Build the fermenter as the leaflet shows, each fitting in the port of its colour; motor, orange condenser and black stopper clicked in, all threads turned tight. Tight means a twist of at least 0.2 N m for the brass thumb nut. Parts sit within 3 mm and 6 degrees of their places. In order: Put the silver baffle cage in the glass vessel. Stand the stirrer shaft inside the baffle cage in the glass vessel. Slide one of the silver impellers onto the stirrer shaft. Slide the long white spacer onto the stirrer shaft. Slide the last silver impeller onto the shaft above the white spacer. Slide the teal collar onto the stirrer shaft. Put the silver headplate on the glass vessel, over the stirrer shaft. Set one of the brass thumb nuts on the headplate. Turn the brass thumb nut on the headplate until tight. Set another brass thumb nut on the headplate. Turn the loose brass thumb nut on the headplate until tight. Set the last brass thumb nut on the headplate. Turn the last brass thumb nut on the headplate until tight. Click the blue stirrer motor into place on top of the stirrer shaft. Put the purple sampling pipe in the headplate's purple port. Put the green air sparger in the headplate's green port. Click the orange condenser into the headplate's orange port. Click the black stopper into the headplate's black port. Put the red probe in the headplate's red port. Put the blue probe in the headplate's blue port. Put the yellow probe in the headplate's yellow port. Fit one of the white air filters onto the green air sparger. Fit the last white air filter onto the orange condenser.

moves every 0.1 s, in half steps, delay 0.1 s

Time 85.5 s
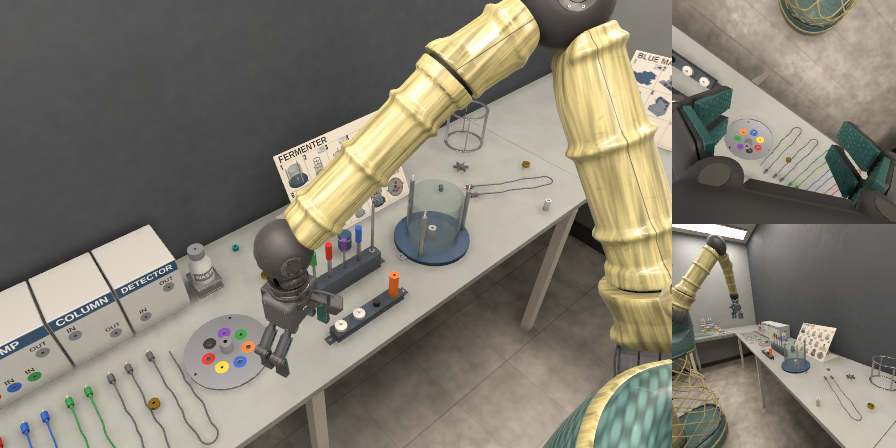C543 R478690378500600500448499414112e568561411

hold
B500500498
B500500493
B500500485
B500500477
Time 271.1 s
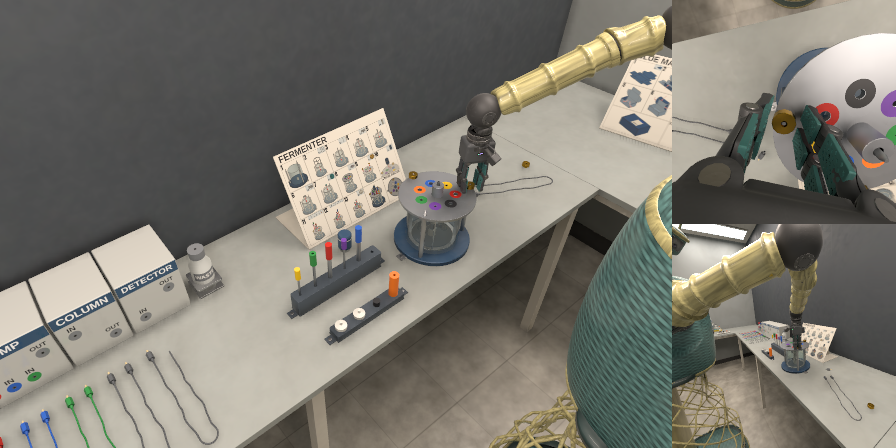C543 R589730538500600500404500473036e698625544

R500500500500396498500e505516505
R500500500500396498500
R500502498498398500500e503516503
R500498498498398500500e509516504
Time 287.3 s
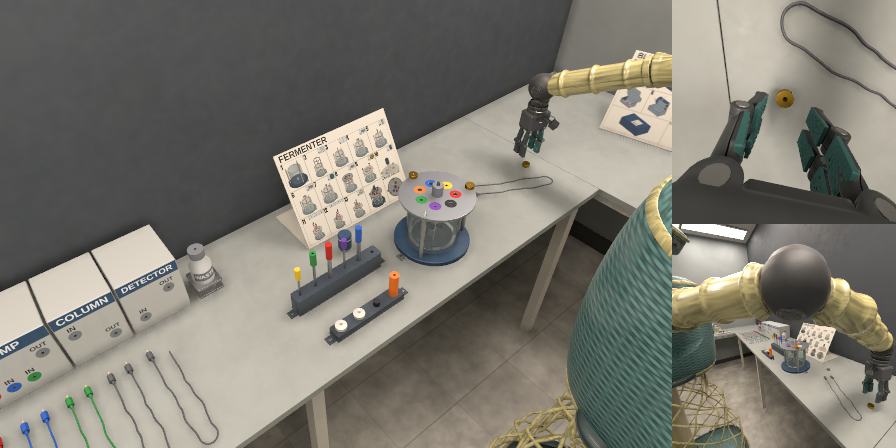C543 R659763624500600500408500460048e730652543

R507556486e497520503
R504548491e497522503
R501532496e495518503
R500514498e493506504
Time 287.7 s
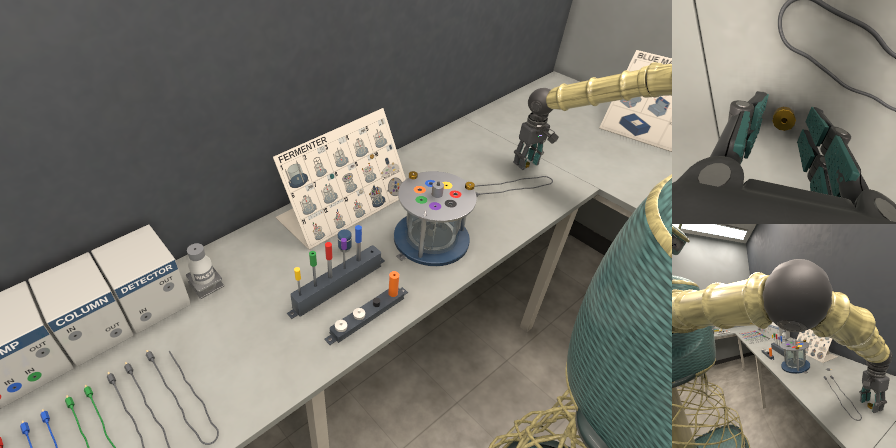C543 R661774622500600500408500460048e729657543

hold
hold
R500498498500500500460
R500498498500500500460
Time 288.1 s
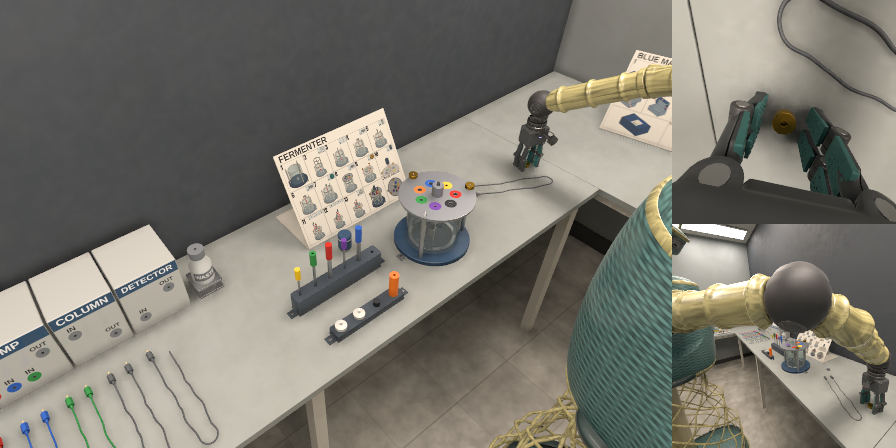C543 R661775622500600500408500461048e729657544

R498498500500500500460
R498498500500500500466
hold
R500498498
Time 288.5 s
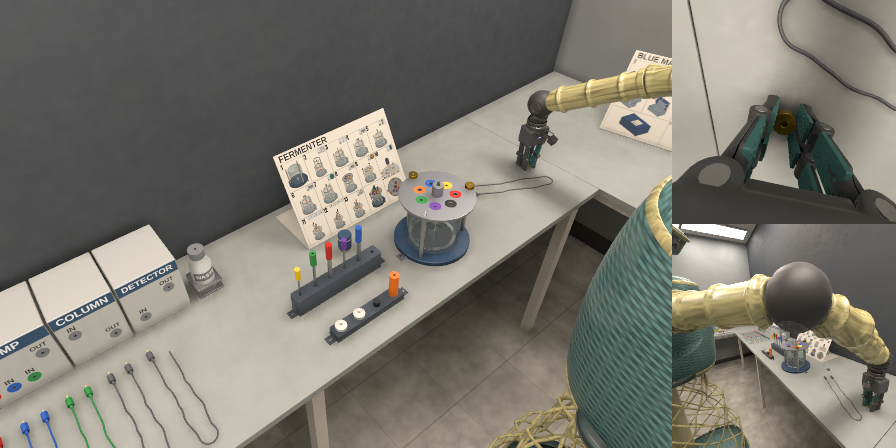C543 R661775622500600500408500461022e728657544

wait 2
R500492498
R497482497500498500500
R489462488500494500500
R478444476500488500500
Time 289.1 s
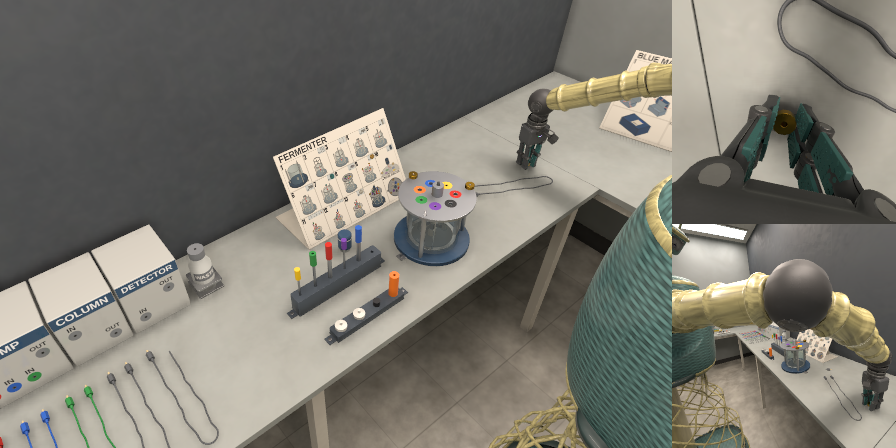C543 R660773621500600500409500459022e729657543

R462438457500478500500e519476492
R446442442500468500500
R439450436500464500500
R438456434498464498500
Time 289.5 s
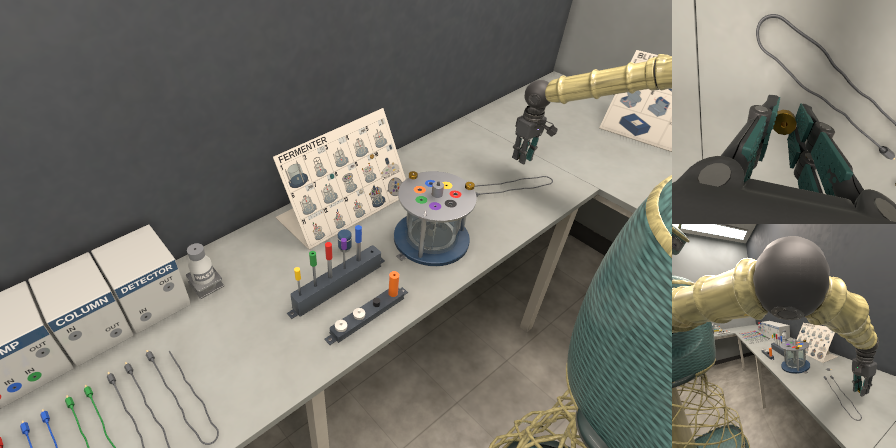C543 R651760612500600501418500443022e733651541

R438458432498464498500e496482499
R438458432498464500500
R438458434498464500500
R438458434498464500500
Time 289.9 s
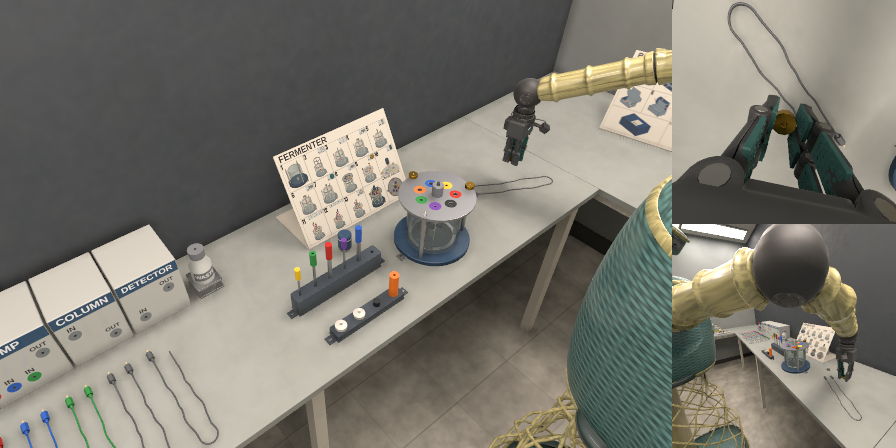C543 R637751597500600500437500422022e732646541

R438460432498464500500e482484504
R438458432500464500500e480484504
R438458434500464500500e473482506
R439458436498464500500
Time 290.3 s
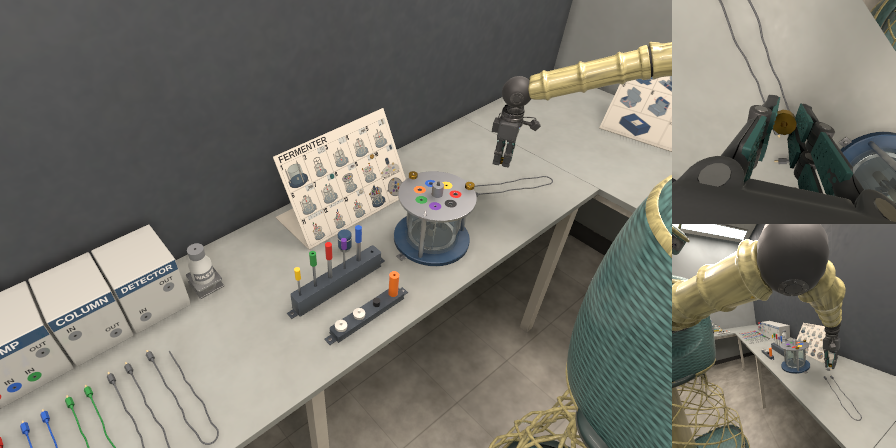C543 R623742583500600501461501408022e728641542

R438460434498464500500
R438458434500464500500
R438458432500464500500e460476505
R438460432498464500500e460482505
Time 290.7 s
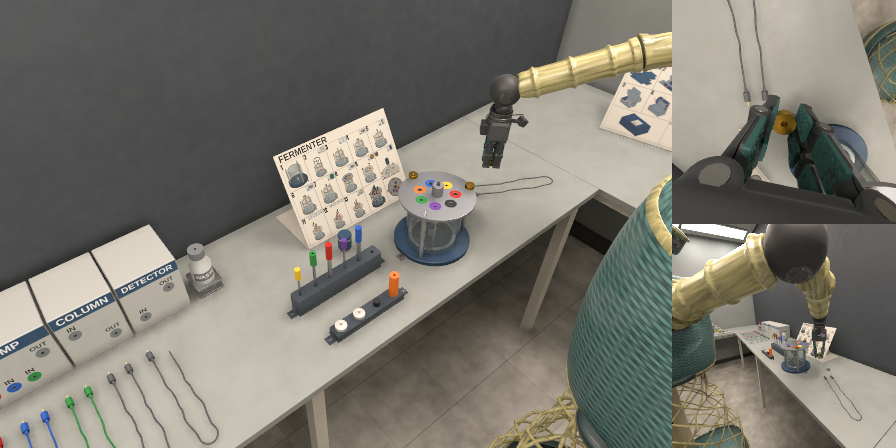C543 R610733569500600501488501401022e720635543

R438460434498464500500e458482505
R439458436498462500500e454478504
R439462436500464500500e449476503
R438464432500464500500e445476502
